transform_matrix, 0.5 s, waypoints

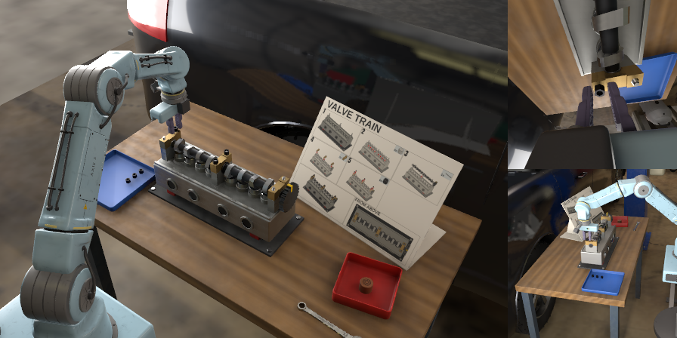R 635 201 191, 1 0 -100, -100 1 -1, 21. Base. Camera -224 -666 1030, 63 44 -64, 57 -82 0
matrix: -0.013 -1.000 0.006 0.635 -1.000 0.013 -0.004 0.201 0.004 -0.006 -1.000 0.191; gripper: 0.021
base: 0.000 0.000 0.000

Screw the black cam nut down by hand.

matrix: 0.890 -0.456 0.001 0.629 -0.456 -0.890 -0.006 0.211 0.003 0.004 -1.000 0.191
base: 0.000 0.001 0.000
